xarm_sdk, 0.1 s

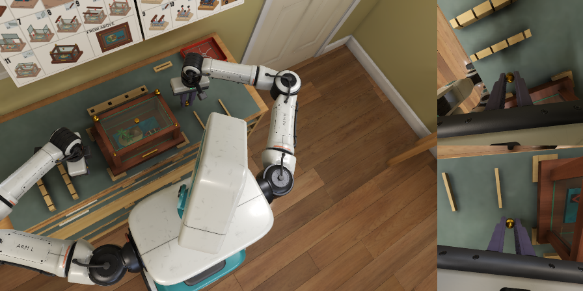R 495 -203 73, 0 0 -100, 15 99 0, 19. L 400 229 75, 1 0 -100, 98 -18 1, 18. Base. Camera -20 146 1237, 24 -30 -92, -45 -87 17
right.set_servo_cartesian([494.9, -202.8, 72.8, 179.9, -0.2, 171.7])
right.set_gripper_position(125)
left.set_servo_cartesian([400.1, 229.0, 74.9, 179.6, 0.2, 79.5])
left.set_gripper_position(123)
base.move(0.0, 0.0, 0.0)

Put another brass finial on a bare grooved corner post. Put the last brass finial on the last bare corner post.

right.set_servo_cartesian([495.1, -203.2, 118.6, 179.8, -0.1, 175.9])
right.set_gripper_position(0)
left.set_servo_cartesian([400.2, 229.0, 123.0, 179.9, 0.1, 79.5])
left.set_gripper_position(0)
